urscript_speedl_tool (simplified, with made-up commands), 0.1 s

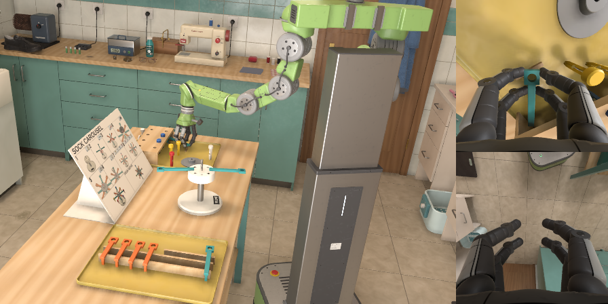R 698 756 2276, 0 100 0, -100 0 6, 34, tips 18 -25 146, 18 25 146, -18 25 146, -18 -24 147. L -143 916 2007, -4 99 -12, -60 -12 -79, 19, tips 18 17 145, 18 -18 145, -18 -12 145, -18 12 145. Base. Camera 1809, 3 43 90, 100 -7 0

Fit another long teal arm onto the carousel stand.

right: speedl(in_tool([0.000, 0.000, 0.000, 0.00, 0.00, 0.00]), a=5)
right: rq_move(186)
right: set_thumb([0.000, 0.000, 0.000])
right: set_index([0.000, 0.000, 0.000])
right: set_middle([0.000, 0.000, 0.000])
right: set_ring([0.000, 0.000, 0.000])
left: speedl(in_tool([0.057, 0.001, 0.005, 0.01, 0.01, 0.04]), a=5)
left: rq_move(247)
left: set_thumb([0.000, 0.000, 0.000])
left: set_index([0.000, 0.000, 0.000])
left: set_middle([0.000, 0.000, 0.000])
left: set_ring([0.000, 0.000, 0.000])
set_base([0.000, 0.000, 0.00])
